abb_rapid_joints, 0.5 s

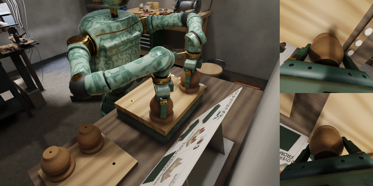R joints 93 36 -69 92 -146 132 141, 557 -200 129, 0 0 -100, -70 72 0, 97. L joints 113 17 -100 82 -110 102 -134, 554 57 127, -1 0 -100, -24 97 0, 96. Torso joints 230. Base. Camera 847 -623 568, -56 59 -58, 75 65 -7
T_ROB_R: MoveAbsJ [92.8,36.5,-69.5,92.0,-146.0,131.6,140.9], vmax, fine, tool0;
T_ROB_R: g_MoveTo 96.6;
T_ROB_L: MoveAbsJ [113.2,16.5,-99.9,81.5,-110.5,102.4,-134.4], vmax, fine, tool0;
T_ROB_L: g_MoveTo 96.2;
Set_torso [230.0];
Set_base [0.0,0.0,0.0];

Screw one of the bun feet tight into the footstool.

T_ROB_R: MoveAbsJ [92.9,36.6,-69.4,92.3,-146.0,132.0,141.1], vmax, fine, tool0;
T_ROB_R: g_MoveTo 86.7;
T_ROB_L: MoveAbsJ [113.2,16.6,-99.8,81.9,-110.5,102.4,-134.0], vmax, fine, tool0;
T_ROB_L: g_MoveTo 86.5;
Set_base [0.1,0.0,0.0];
